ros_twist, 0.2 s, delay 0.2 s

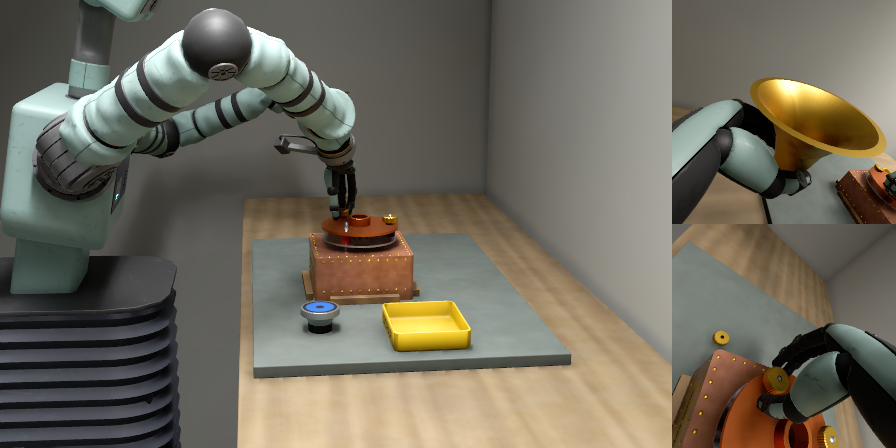R 493 -78 981, 0 0 -100, 43 90 0, 30, tips 13 18 104, 20 61 105, 6 61 105. L 498 303 1078, 0 -95 -31, -100 0 0, 28, tips 14 -18 104, 19 -58 105, 5 -59 105. Base. Camera 349 -1661 1363, 8 97 -25, 100 -9 -1

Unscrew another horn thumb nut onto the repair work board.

right_twist: {linear: {x: 0.002, y: -0.002, z: -0.001}, angular: {x: 0.01, y: 0.02, z: 0.34}}
right_gripper: {position: 0.024}
right_thumb: {thumb_x: 0.001, thumb_y: 0.000, thumb_z: 0.005}
right_index: {index_x: 0.000, index_y: 0.000, index_z: 0.000}
right_middle: {middle_x: 0.000, middle_y: 0.000, middle_z: 0.000}
left_twist: {linear: {x: 0.002, y: -0.004, z: 0.000}, angular: {x: 0.00, y: 0.00, z: 0.00}}
left_gripper: {position: 0.014}
left_thumb: {thumb_x: 0.000, thumb_y: 0.000, thumb_z: 0.000}
left_index: {index_x: 0.000, index_y: 0.000, index_z: 0.000}
left_middle: {middle_x: 0.000, middle_y: 0.000, middle_z: 0.000}
cmd_vel: {linear: {x: 0.000, y: 0.000}, angular: {z: 0.00}}
